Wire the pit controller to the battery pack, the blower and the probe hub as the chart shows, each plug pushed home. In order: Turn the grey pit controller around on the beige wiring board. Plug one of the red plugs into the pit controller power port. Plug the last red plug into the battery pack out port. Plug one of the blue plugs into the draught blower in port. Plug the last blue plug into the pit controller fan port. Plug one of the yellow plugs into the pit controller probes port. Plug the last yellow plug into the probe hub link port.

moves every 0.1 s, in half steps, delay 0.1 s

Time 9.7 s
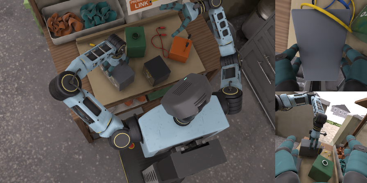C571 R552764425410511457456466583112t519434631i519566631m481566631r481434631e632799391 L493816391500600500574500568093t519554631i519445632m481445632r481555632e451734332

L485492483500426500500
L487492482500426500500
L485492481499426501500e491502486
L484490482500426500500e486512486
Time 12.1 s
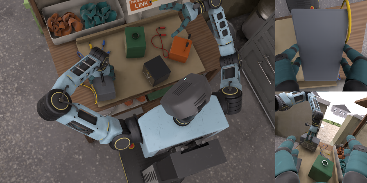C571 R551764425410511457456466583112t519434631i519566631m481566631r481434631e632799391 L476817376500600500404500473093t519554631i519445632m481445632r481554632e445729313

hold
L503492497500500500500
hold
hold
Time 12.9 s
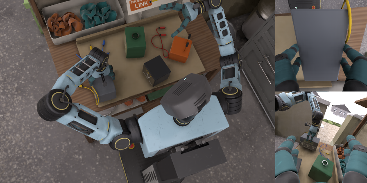C571 R551764425410511457456466583112t519434631i519566631m481566631r481434631e632799391 L476817376500600500405500470093t519554631i519445632m481445632r481554632e445729313

L467468468500498500500
L458468466
L454474467e476526450
L453482471e478530454
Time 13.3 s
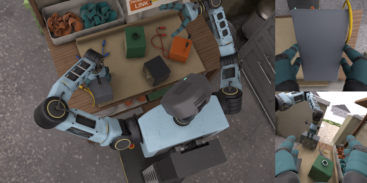C571 R551764425410511457456466583112t519434631i519566631m481566631r481434631e632799391 L471814372500600500405500469093t519554631i519445632m481445632r481554632e442730306

L450486474e481530457
L448488476e485528461
L451488476e486526462
L456490477e489524468
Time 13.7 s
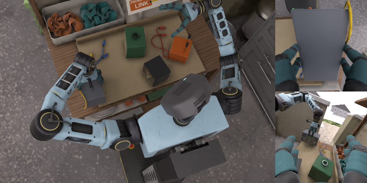C571 R551764425410511457456466583112t519434631i519566631m481566631r481434631e632799391 L461812367501600500405501469093t519554631i519445632m481445632r481554632e438738295

L471492484e494516480
L487492490e498506493
Le501498501
hold
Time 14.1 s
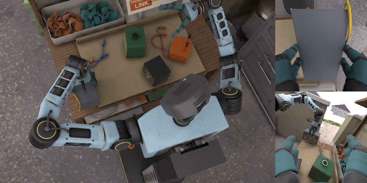C571 R551764425410511457456466583112t519434631i519566631m481566631r481434631e632799391 L456812365501600500405501469093t519554631i519445632m481445632r481554632e437740292

L503490497
hold
hold
hold
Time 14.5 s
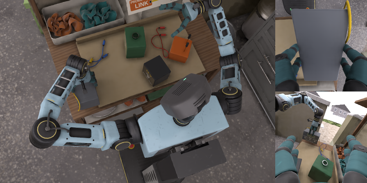C571 R551764425410511457456466583112t519434631i519566631m481566631r481434631e632799391 L456812365500600500405500469093t519554631i519445632m481445632r481554632e437740292

hold
hold
hold
hold
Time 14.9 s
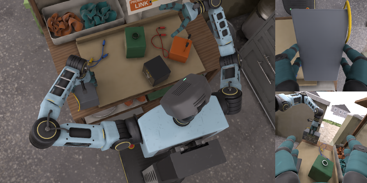C571 R551764425410511457456466583112t519434631i519566631m481566631r481434631e632799391 L456812365500600500405500469093t519554631i519445632m481445632r481554632e437740292

hold
hold
hold
hold
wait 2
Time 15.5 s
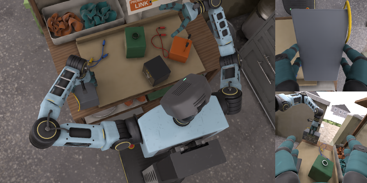C571 R551764425410511457456466583112t519434631i519566631m481566631r481434631e632799391 L456812365500600500405500469093t519554631i519445632m481445632r481554632e437740292

hold
hold
hold
hold
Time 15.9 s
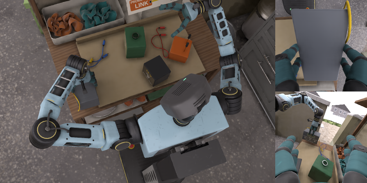C571 R551764425410511457456466583112t519434631i519566631m481566631r481434631e632799391 L456812365500600500405500469093t519554631i519445632m481445632r481554632e437740292

hold
hold
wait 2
L506490500
L517488508
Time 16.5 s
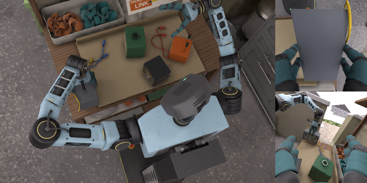C571 R551764425410511457456466583112t519434631i519566631m481566631r481434631e632799391 L456812365500600500405500469093t519554631i519445632m481445632r481554632e437740292

L533488518
L546488524
L553488528
L553488528
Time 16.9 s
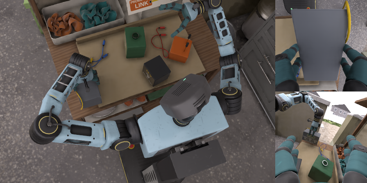C571 R551764425410511457456466583112t519434631i519566631m481566631r481434631e632799391 L460812368500600500405500469093t519554631i519445632m481445632r481554632e439735299

L553488528
L552488527
L552486527
L549482527
